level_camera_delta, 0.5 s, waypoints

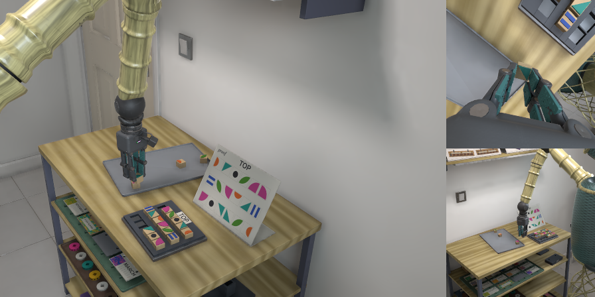R -248 736 1189, 0 100 1, -61 1 -79, 25. Base. Camera 825, 2 47 88, 100 -4 0

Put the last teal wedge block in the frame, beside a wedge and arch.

R543505348500530499490 B500500500
